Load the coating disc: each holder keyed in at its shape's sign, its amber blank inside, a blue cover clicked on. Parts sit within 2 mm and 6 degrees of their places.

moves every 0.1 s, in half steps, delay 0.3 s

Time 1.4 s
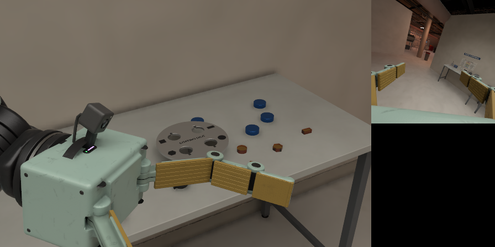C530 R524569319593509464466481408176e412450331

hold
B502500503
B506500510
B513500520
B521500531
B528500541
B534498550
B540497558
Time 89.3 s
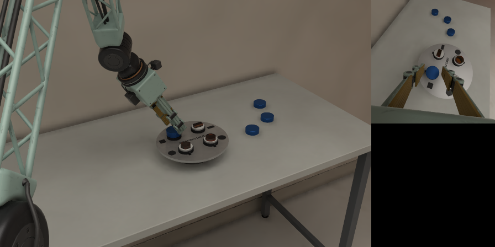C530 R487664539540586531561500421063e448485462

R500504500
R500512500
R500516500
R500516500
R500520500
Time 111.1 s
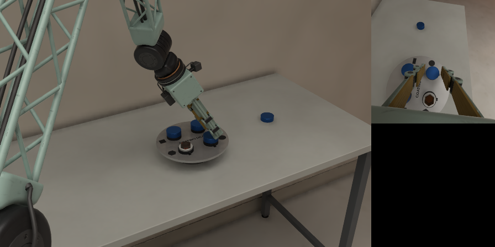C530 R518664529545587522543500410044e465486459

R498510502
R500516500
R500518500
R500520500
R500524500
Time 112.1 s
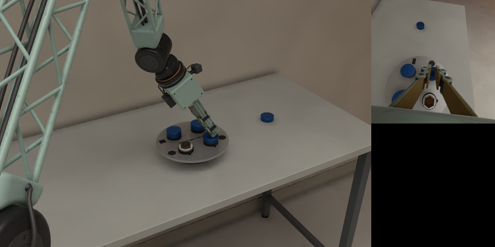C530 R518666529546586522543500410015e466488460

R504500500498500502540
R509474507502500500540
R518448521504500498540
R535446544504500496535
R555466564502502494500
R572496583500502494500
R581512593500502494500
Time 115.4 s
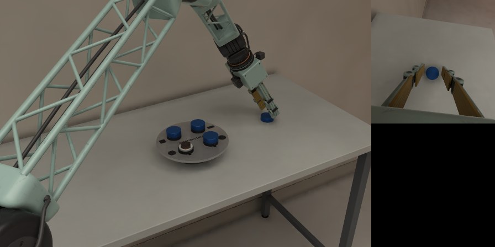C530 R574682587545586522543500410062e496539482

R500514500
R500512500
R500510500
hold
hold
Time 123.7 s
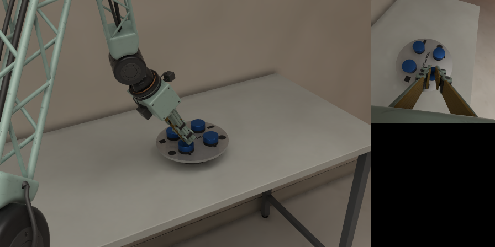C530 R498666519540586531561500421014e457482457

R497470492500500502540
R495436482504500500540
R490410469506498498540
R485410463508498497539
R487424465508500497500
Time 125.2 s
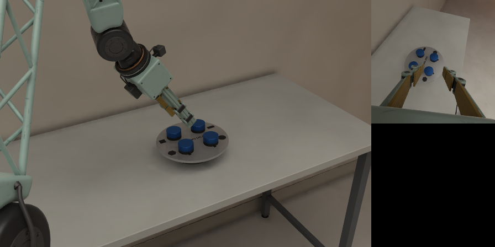C530 R495641509541583538562505422070e451462433

hold
hold
hold
hold
hold
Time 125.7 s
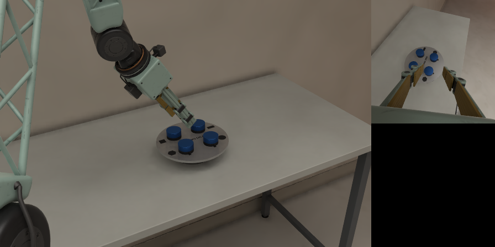C530 R495641509541583538562505422070e451462433

hold
hold
hold
hold
hold
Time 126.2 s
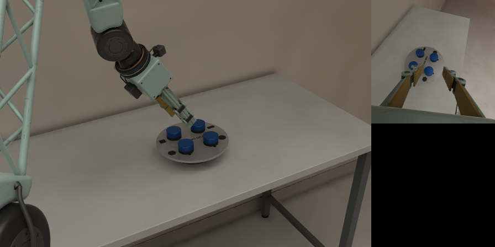C530 R495641509541583538562505422070e451462433

done
